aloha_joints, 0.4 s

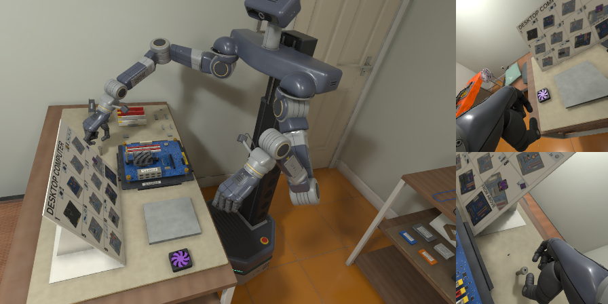R joints 48 89 -109 71 87 -35 13, 631 -276 71, -1 1 -100, 97 24 -1, 13, tips 17 27 106, 18 67 108, 6 44 74, -10 40 66, -22 39 60. L joints 72 45 -46 116 47 -102 5, 431 353 182, 0 0 -100, -100 0 0, 4, tips 18 -33 107, 18 -61 108, 6 -43 74, -10 -40 66, -21 -39 59. Torso joints 538. Base. Camera 836 772 797, -54 -61 -58, -80 58 14
[1.250, 0.786, -0.801, 2.025, 0.813, -1.778, 0.081, 0.04, 0.018, -0.033, 0.107, 0.018, -0.061, 0.108, 0.006, -0.043, 0.074, -0.010, -0.040, 0.066, -0.021, -0.039, 0.059, 0.834, 1.545, -1.903, 1.232, 1.523, -0.615, 0.230, 0.14, 0.017, 0.027, 0.106, 0.018, 0.067, 0.108, 0.006, 0.044, 0.074, -0.010, 0.040, 0.066, -0.022, 0.039, 0.060, 0.538, 0.000, 0.000, 0.000]

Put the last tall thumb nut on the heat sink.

[1.251, 0.785, -0.801, 2.026, 0.813, -1.778, 0.081, 0.04, 0.018, -0.033, 0.107, 0.018, -0.060, 0.108, 0.006, -0.043, 0.074, -0.010, -0.040, 0.066, -0.020, -0.040, 0.058, 0.833, 1.530, -1.911, 1.230, 1.499, -0.596, 0.233, 0.14, 0.017, 0.026, 0.106, 0.017, 0.067, 0.107, 0.006, 0.044, 0.074, -0.010, 0.040, 0.066, -0.021, 0.039, 0.059, 0.538, 0.000, 0.000, 0.000]
